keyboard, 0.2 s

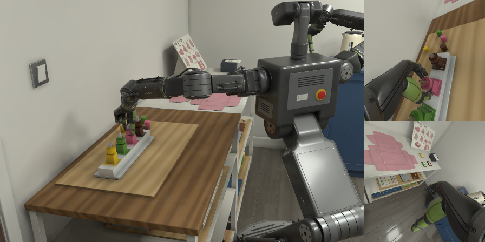R 613 393 1925, 0 100 0, -34 0 94, 96, tips 15 -12 123, 21 106 124, 4 106 125, -13 107 122, -28 104 102. L -231 597 1446, 0 100 0, 46 0 -89, 44, tips 15 -17 124, 24 -76 125, 6 -76 126, -10 -41 64, -22 -40 58. Base. Camera 707, -1 36 93, 100 3 0

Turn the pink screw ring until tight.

L> q15 ring 0 0 1
